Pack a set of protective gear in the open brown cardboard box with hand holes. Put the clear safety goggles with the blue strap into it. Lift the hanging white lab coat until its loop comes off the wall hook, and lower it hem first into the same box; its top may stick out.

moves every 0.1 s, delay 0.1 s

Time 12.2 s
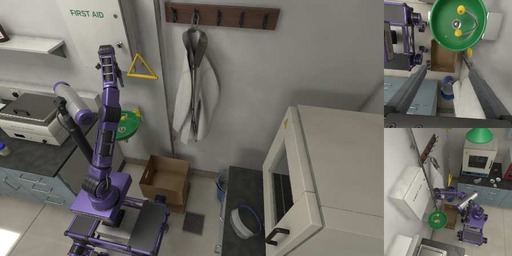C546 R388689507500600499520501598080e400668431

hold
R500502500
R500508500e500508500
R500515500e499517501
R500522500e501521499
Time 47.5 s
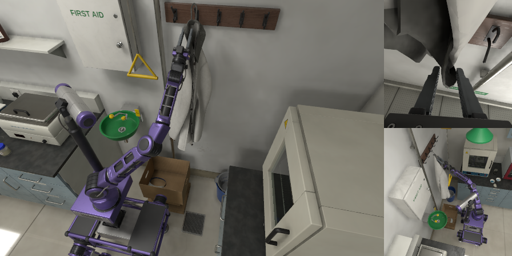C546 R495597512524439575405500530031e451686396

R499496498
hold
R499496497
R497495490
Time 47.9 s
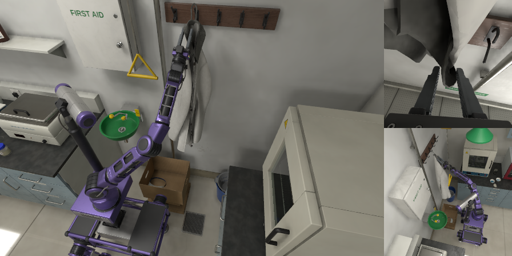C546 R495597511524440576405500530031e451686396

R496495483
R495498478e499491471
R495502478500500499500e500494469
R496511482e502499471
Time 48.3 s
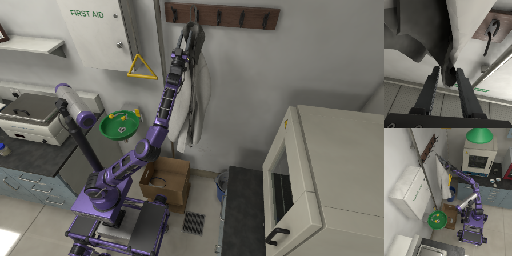C546 R494598504525438575405499530031e451683387

R497520488e504506474
R499530493500500499500e507510478
R500534495e507511479
R500536496e507511481
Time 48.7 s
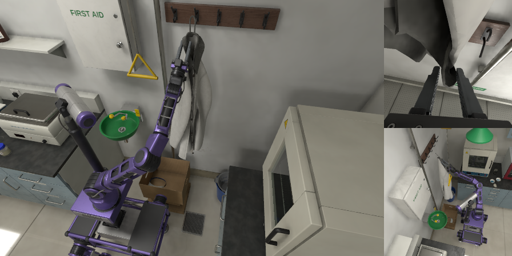C546 R494610499524438575405500530031e453683375

R499536496e507512483
R498536496e507513484
R496536496500501500500e506512484
R492535497
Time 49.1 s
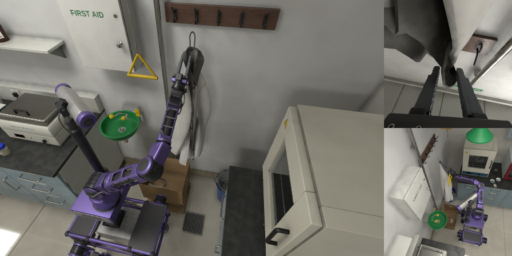C546 R493630496524438574405500531031e457690365

R487534497500501500500
R481532496499502500500
R475529496499502500500
R470525497500502500500
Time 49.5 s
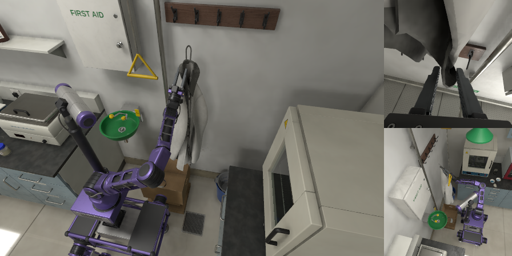C546 R487644495526438574406500533031e457691361

R467522498500503500500
R465519497500503500500
R465519497500503500500
R466519498500503499500
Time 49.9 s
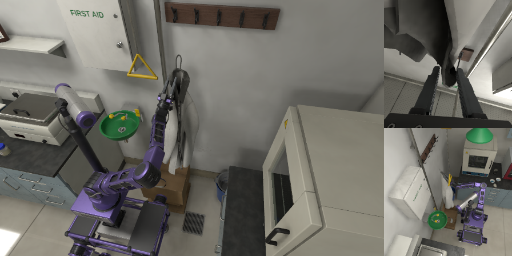C546 R470657493530438573407499538031e454687359

R466517499500503499500e496493505
R469514499500503499500e497494507
R472512499e497494508
R476509500500502499500e498495509
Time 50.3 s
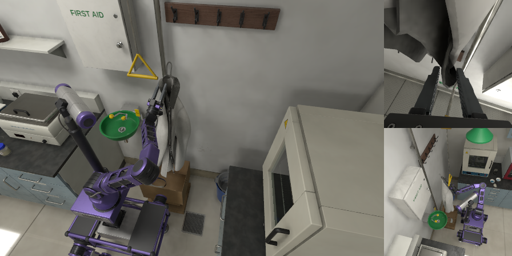C546 R458665492533439572409499541031e453685361

R480506500500502499500e499497509
R485503500
R490501500
hold
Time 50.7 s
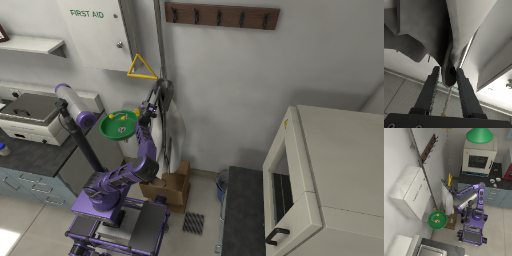C546 R450669492535439571410500543031e452683365

hold
hold
hold
hold
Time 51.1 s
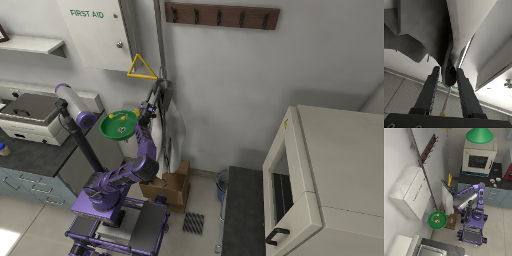C546 R449669492534439571410500543031e452683365

hold
R500496501
hold
hold
hold
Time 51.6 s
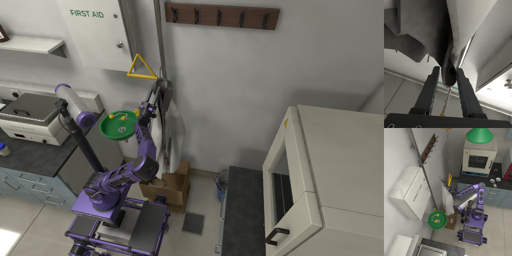C546 R449669492534439572410500543031e452683366

R504505502
R507514504
R507519504
R505522503
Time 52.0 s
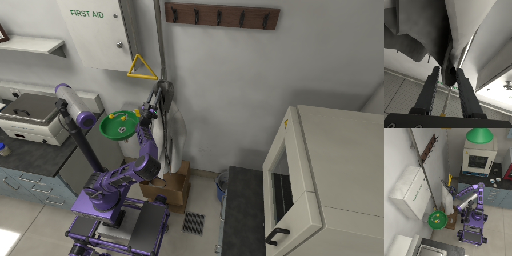C546 R452674494534438571410500543031e455687368

R504528503
R503534502
R501538501e514523511
R500541501
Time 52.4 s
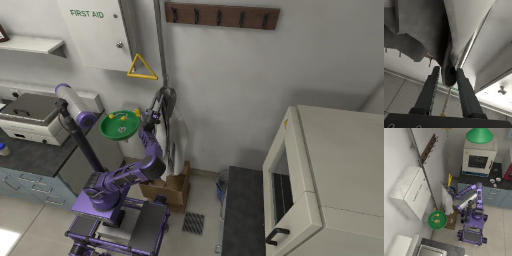C546 R453686494534438571410500543031e459692372

R500542500
R500541500
R500541500
R500541501
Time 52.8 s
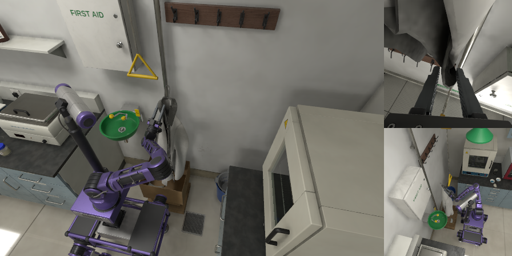C546 R453708494534438571410500543031e466708380

R500539501
R500535501
R500527500
R500519500
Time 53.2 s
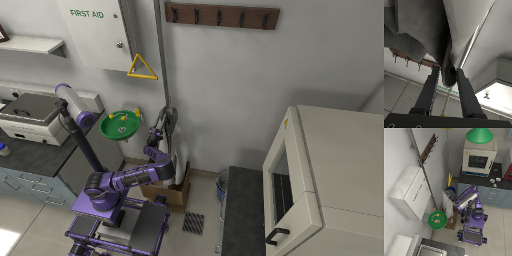C546 R453726494534438571410500543031e468719385

R500512500
R500509501
R500508500
R500507500
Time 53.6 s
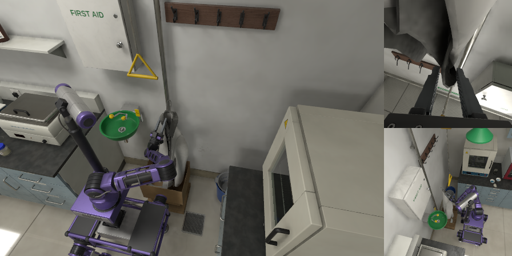C546 R453733494534439571410500543031e469723387

R500507500
R500506500
hold
R500499501
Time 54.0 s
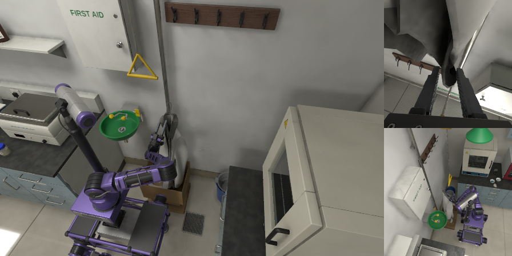C546 R453737494534438571410501543031e469726387

hold
hold
hold
R500499500
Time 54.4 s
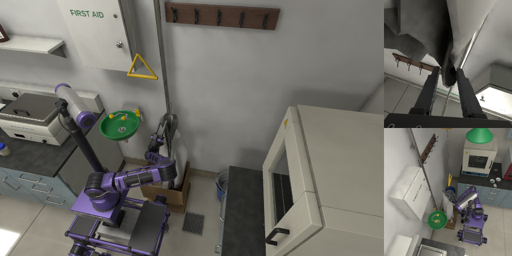C546 R453738495534439571410500543031e469726387

R500502500
R500504500
R500503500501501501500
R500500500
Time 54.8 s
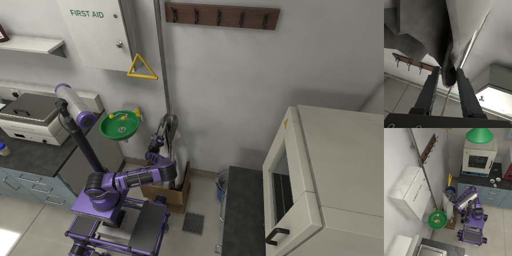C546 R453740494534438571410500543031e469727388

R500498500500500502500
hold
hold
hold
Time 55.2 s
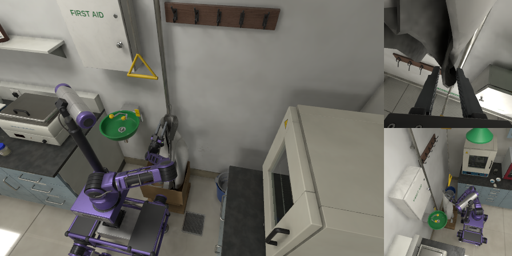C546 R453741494534439571410501544031e469728388

R500500500
R500502500e501509498
Re501507498
hold
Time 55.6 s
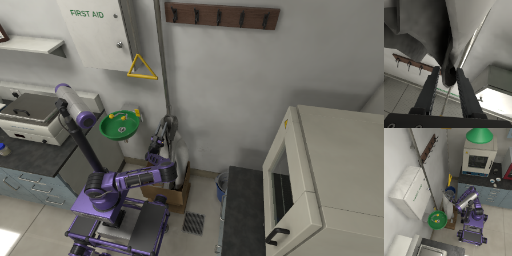C546 R453742494534439572410501544031e469729388

hold
hold
hold
R500499501
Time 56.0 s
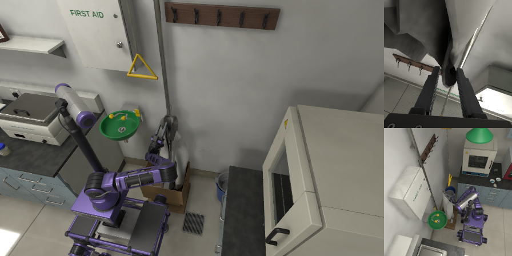C546 R453742494534439571410501544031e470730388

R501501500
R501500500
hold
hold
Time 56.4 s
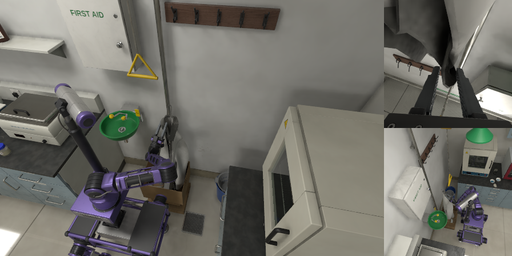C546 R453742494534439572410501544031e470730388

hold
R502500507500500502500
R504500515499500502500
R505500520499500502500
R506499521499500502500
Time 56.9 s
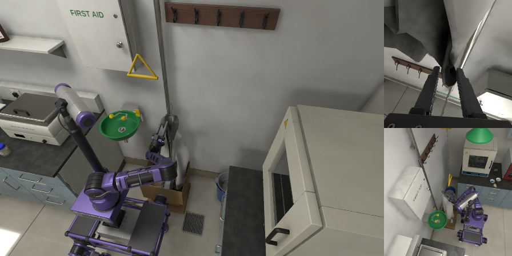C546 R454743499535441573410501544031e469730390

R506499521499500502500
R506500521499500502500
R506500522499500502500
R506500522498500502500
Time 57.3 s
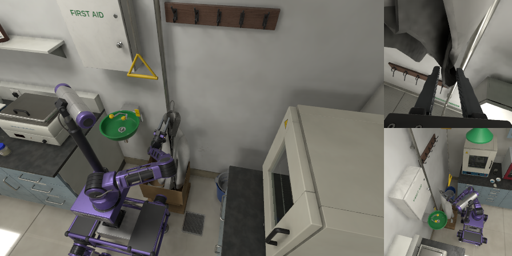C546 R457743509535445575410502544031e468729395

R506500521499500502500
R505500521499500502500
R505500521499500502500
R505500519499500502500
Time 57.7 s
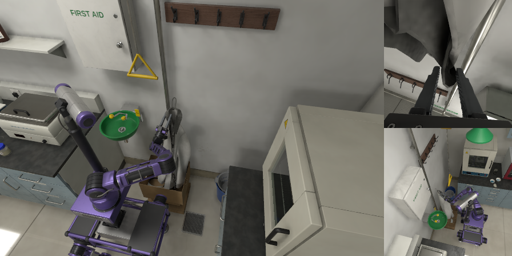C546 R459745519536449578410503544031e466729402

R504499514499500502500
R502498509
R501498504
R501498501
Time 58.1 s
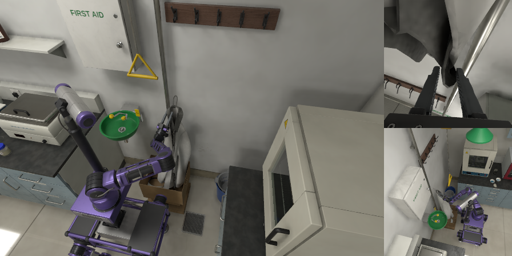C546 R460745524536451579410504543031e465729404

hold
R500498500502500502500
R500500500501500501535
hold
hold
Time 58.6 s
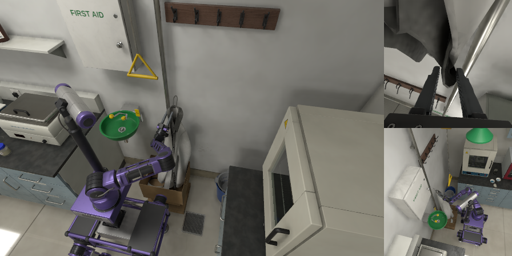C546 R460745524536451579410504543038e465729404

hold
hold
R501499499
hold
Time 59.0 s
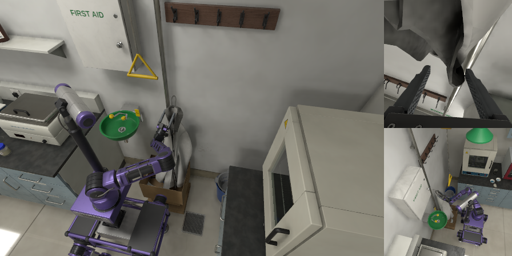C546 R460745524536450579410503543066e465729404

hold
hold
hold
hold
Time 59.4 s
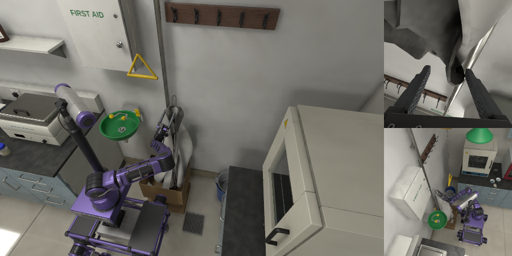C546 R460745524537450579410503543066e465729404

hold
hold
R499501499500500500512
R497502497
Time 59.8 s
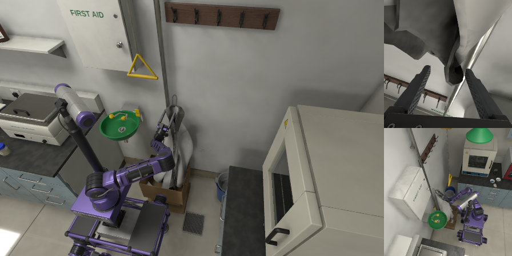C546 R460745524537450579410503543066e465730404

R496502495
R496502494
R498502496
hold
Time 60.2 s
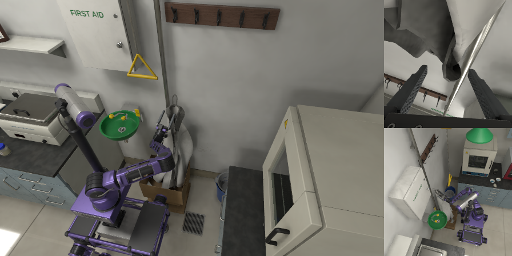C546 R459746522537451579410502543078e466730403

hold
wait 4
R500500501
hold
hold
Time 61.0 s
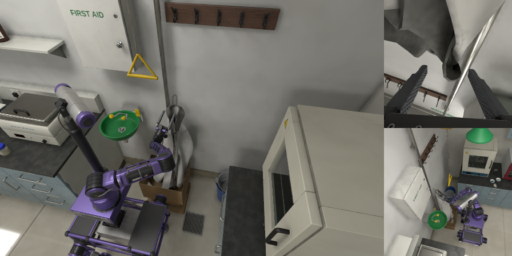C546 R459746522537450579410503543078e466730403

hold
R497503492
R493506483
R490508477
R488508475
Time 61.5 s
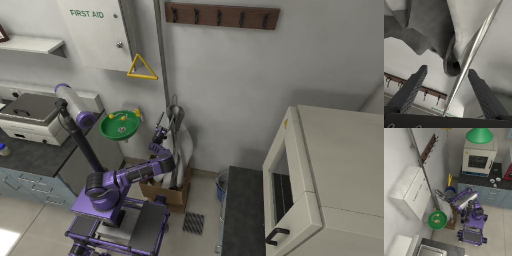C546 R457748517537451579410503543078e467730400

R488506470
R487505466e505500481
R487504463e505502478
R487503462
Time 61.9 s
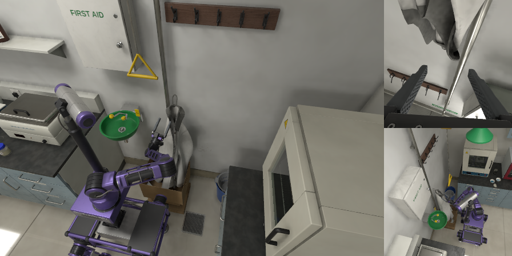C546 R451751503537451579410503543078e469730392

R488502463
R489502467
R491502475
R495501484
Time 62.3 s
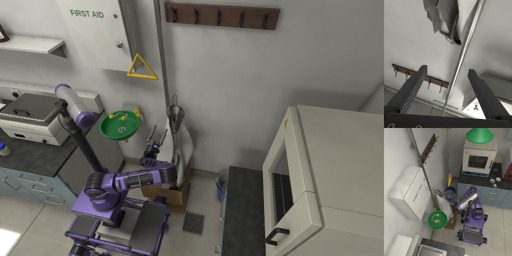C546 R446752487537451579410502543078e470730384

R498500493
hold
hold
R500500500
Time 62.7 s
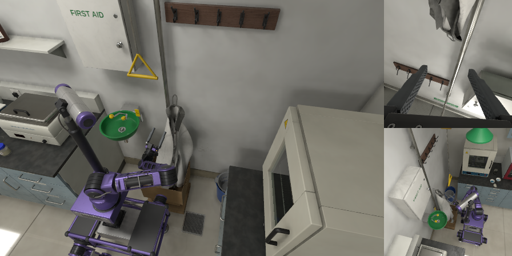C546 R445752485537451579410502544078e470730383

hold
hold
hold
hold
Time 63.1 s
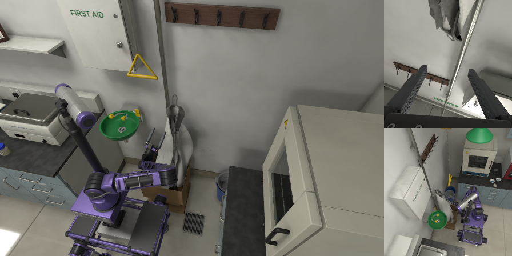C546 R445752484537450579410502543078e470730383

hold
hold
hold
hold
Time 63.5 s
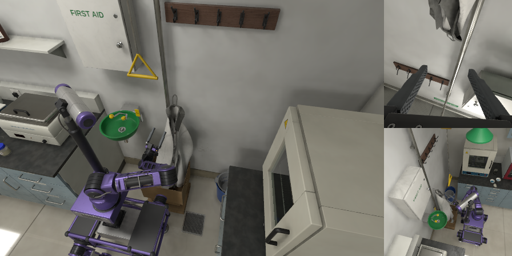C546 R445752484537450579410502543078e470730383

done
